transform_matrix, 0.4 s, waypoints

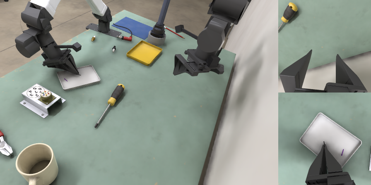R 464 -229 18, -6 45 -89, 99 11 -1, 3. L 428 182 166, 10 -4 -99, -64 76 -10, 75. Camera 974 135 555, -69 -12 -71, -32 94 15
right matrix: -0.095 0.993 -0.064 0.464 0.886 0.114 0.450 -0.229 0.454 -0.013 -0.891 0.018; gripper: 0.003
left matrix: -0.761 -0.641 0.100 0.428 -0.647 0.761 -0.041 0.182 -0.050 -0.096 -0.994 0.166; gripper: 0.075

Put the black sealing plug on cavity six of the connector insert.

right matrix: -0.178 0.984 -0.018 0.475 0.881 0.167 0.443 -0.229 0.439 0.063 -0.896 0.031; gripper: 0.000
